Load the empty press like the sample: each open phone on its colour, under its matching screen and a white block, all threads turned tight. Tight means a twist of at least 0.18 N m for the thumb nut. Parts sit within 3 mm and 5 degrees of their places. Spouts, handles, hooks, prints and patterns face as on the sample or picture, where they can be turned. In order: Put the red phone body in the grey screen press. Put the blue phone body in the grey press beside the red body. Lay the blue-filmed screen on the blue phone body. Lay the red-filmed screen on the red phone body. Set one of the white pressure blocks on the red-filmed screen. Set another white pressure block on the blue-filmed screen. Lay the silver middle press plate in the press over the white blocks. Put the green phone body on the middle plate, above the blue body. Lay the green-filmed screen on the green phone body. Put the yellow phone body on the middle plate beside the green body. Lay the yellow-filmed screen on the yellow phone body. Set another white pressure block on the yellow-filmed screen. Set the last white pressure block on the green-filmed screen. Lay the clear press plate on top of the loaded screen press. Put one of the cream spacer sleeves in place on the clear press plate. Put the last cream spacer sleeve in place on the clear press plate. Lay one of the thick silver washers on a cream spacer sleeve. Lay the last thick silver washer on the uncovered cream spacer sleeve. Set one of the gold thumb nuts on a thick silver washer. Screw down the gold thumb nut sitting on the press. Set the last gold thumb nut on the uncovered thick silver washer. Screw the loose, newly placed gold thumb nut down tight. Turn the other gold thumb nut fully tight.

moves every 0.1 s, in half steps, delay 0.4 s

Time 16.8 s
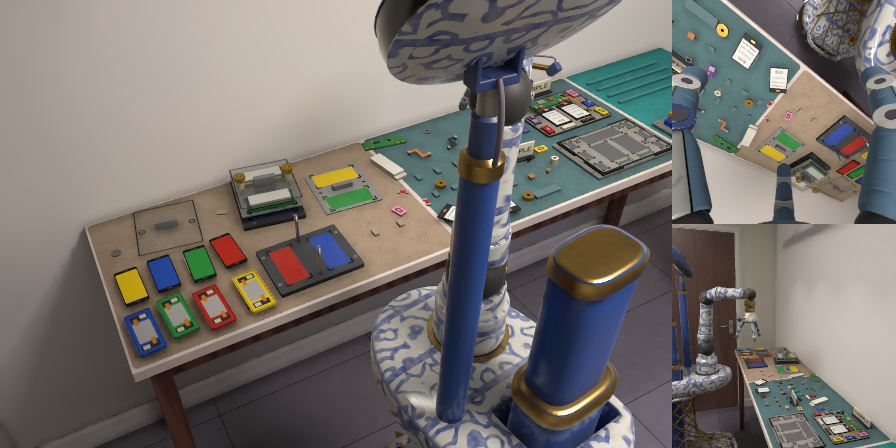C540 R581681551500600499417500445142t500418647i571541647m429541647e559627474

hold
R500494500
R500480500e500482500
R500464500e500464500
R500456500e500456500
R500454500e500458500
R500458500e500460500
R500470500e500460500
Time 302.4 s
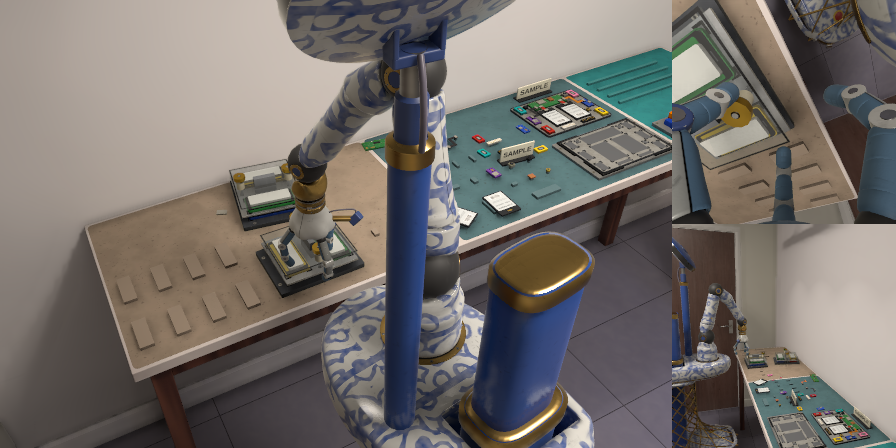C540 R482739504500600500447500415088t500445647i543525646m456525647e526615473

R458498520t500517500
R457498530t500519499
R458500540t500521499e498512539
R493504504499500498500t500521499 B500500500
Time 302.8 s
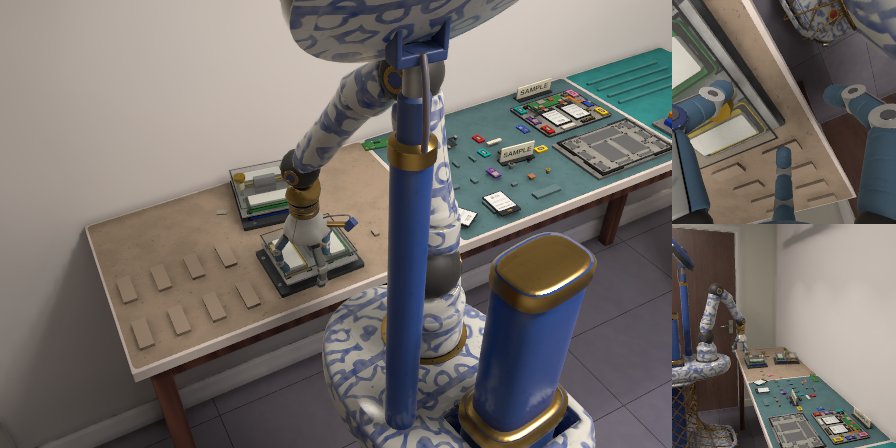C540 R479739501502600499444500417091t500440646i543525646m456525647e524616476

R491502500500498500500t500519499
Rt500513498
Rt500494501
Rt500488501
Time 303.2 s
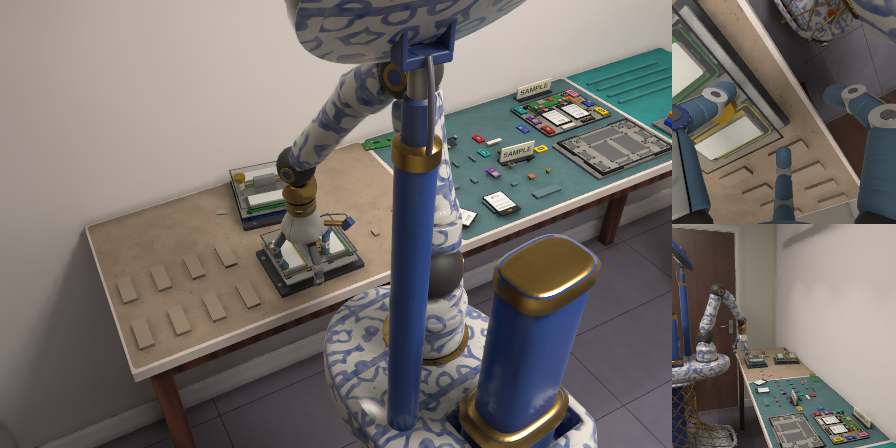C540 R479739503503600498438501422087t500446646i543525646m456525647e524616478

hold
R500500500t500490501
R503500494t500490501
R507500487t500489501
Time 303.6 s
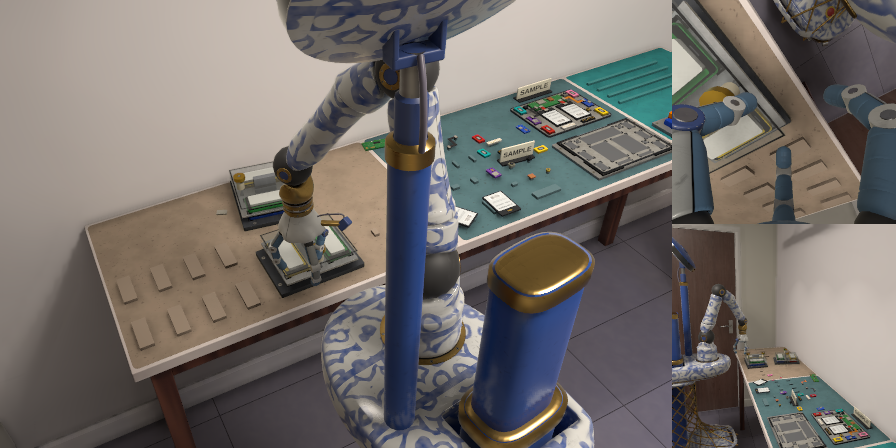C540 R478739502504600498440501420077t500460646i543525646m457525647e524616479

R506500490t500491500
R503500496t500497500
Rt500502500
Rt500504500
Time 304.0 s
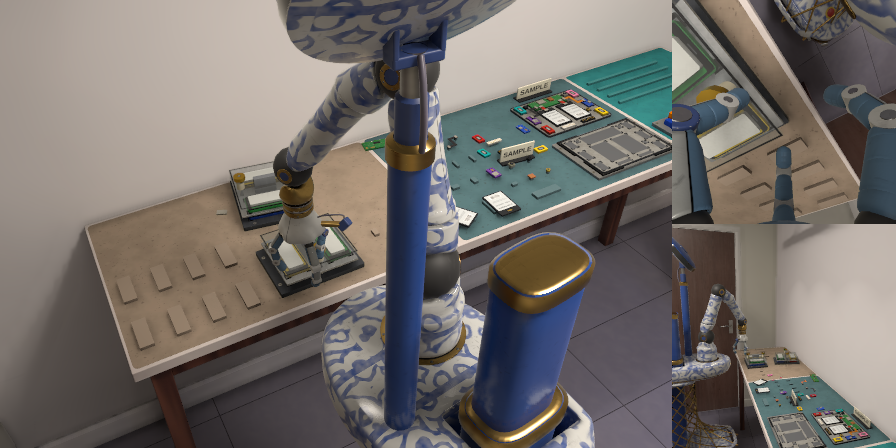C540 R478739501504600498440501420083t500452647i543525646m457525647e524616477

R503500501
R506498506502492504500
R511496512503482505500
R517496518502486504500
R516498526
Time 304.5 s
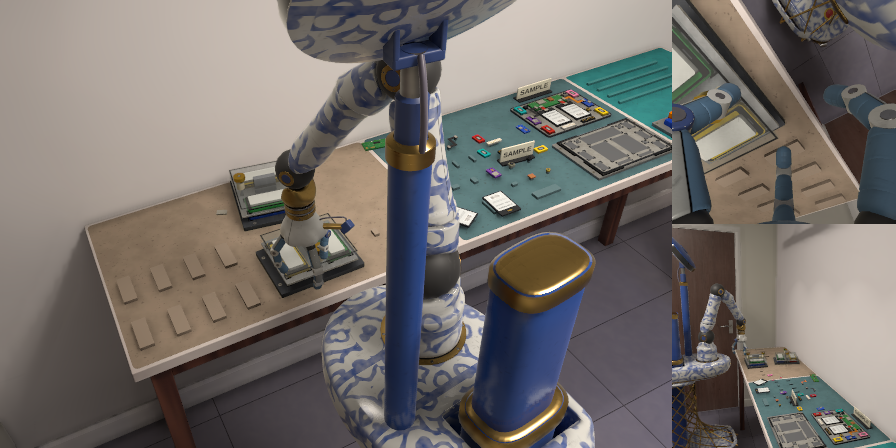C540 R479739500504600498440501420085t500449647i543525646m457525647e524616476

R508498532t500496500
R500498534t500491500
R488498536t500487501
R471500531t500489500
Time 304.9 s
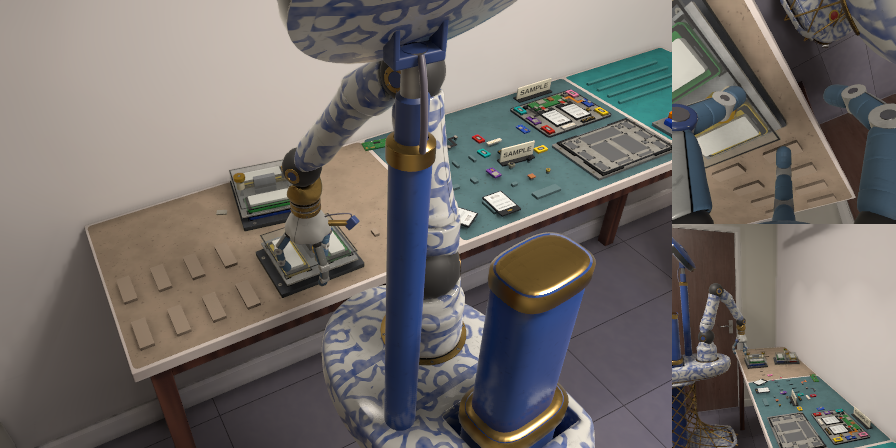C540 R481739503501600499447500415081t500455646i543525646m457525647e526615475

R469500514
R472498503501498502500t500499500
R477496508t500503500
R484492517t500505500
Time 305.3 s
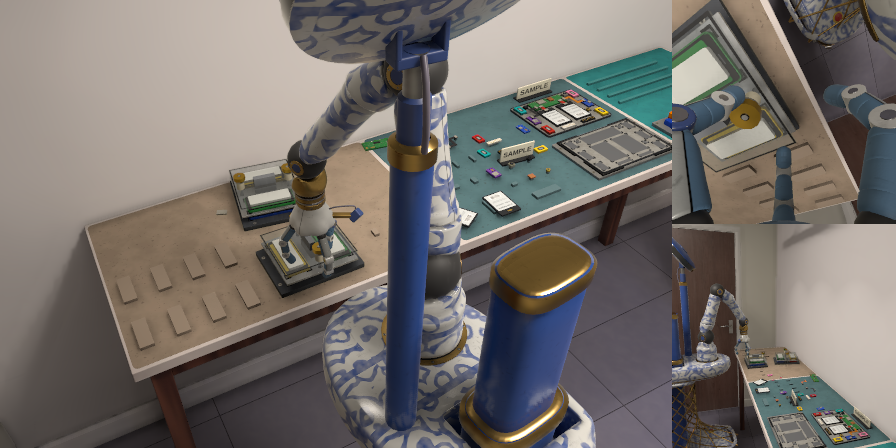C540 R481739509501600499447500415085t500448647i543525646m457525647e526617480

R483490536
R475492554
R468500563
R469508562
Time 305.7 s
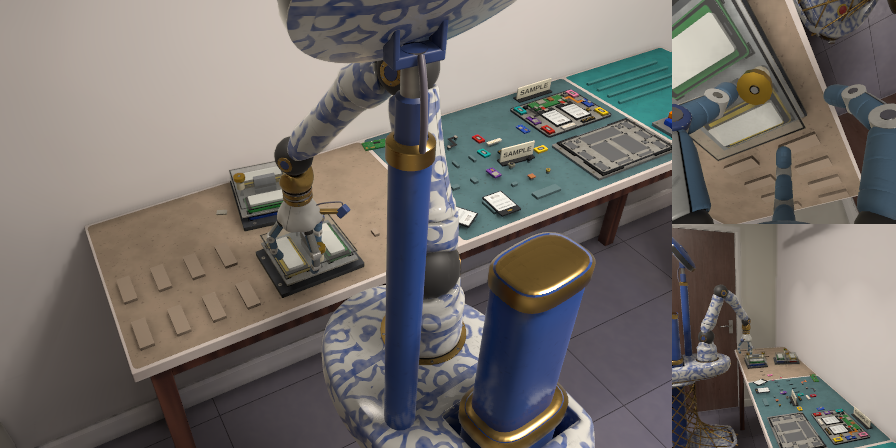C540 R475738512501600499447500415086t500447646i543525646m457525647e525618484

R476510549
R486510533
R500506525
R509502525
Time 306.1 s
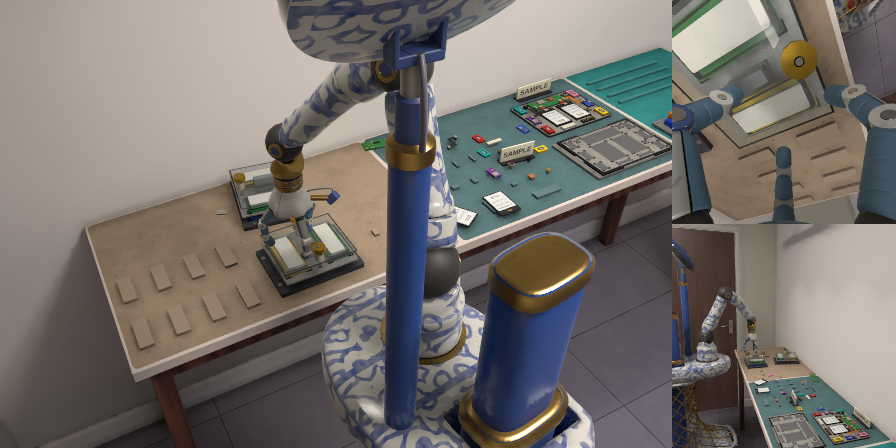C540 R469737523501600499448499415084t500450646i543525646m457525647e522623495

R505502531t500496501
R498500535t500492501
R486500533t500491501
R475502525t500495500
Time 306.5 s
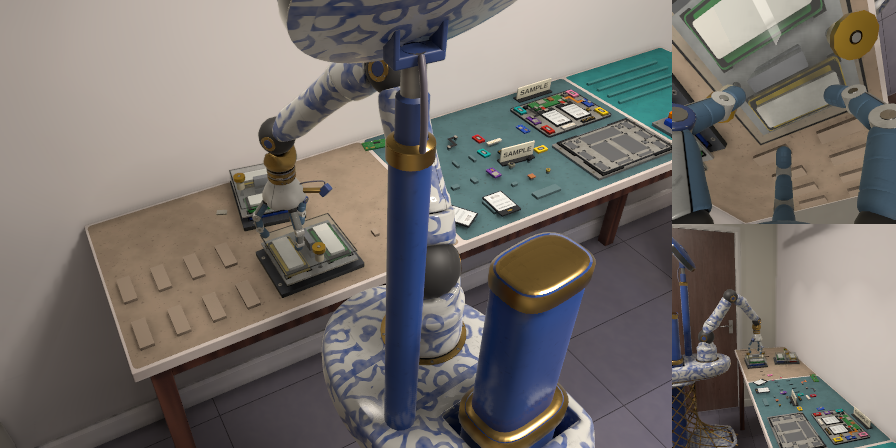C540 R467739530501600499447500415080t500455646i543525646m457525647e522625499

R474500514t500499500
R472500506t500501500
R465500503t500502500
R463500504t500503500
